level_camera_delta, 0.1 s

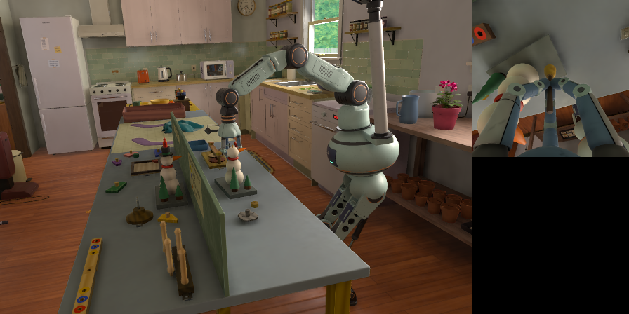R -42 438 1422, 1 100 0, 60 -1 80, 3, tips 0 -10 146, 8 4 147, -8 4 146. Base. Camera 554, -1 30 96, 100 5 0

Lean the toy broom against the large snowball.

R499502499500500500497t500508496i488493493m511494493 B500500500
